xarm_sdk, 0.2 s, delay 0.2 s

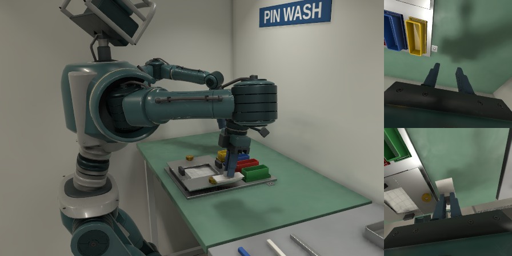R 336 -195 96, -18 2 -98, -6 -100 -1, 11. L 510 189 116, 19 0 -98, 2 100 0, 40. Base. Camera -78 -988 484, 34 90 -27, 93 -36 -4
right.set_servo_cartesian([335.8, -195.0, 96.2, -179.6, 10.2, -3.3])
right.set_gripper_position(83)
left.set_servo_cartesian([509.7, 189.4, 115.5, 179.9, 10.7, 179.0])
left.set_gripper_position(307)
base.move(0.0, 0.0, 0.0)

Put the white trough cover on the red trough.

right.set_servo_cartesian([405.2, -125.3, 98.5, -179.3, 9.8, -2.5])
right.set_gripper_position(0)
left.set_servo_cartesian([528.9, 260.5, 104.2, 179.3, 0.4, 179.0])
base.move(-0.1, -0.1, 0.0)
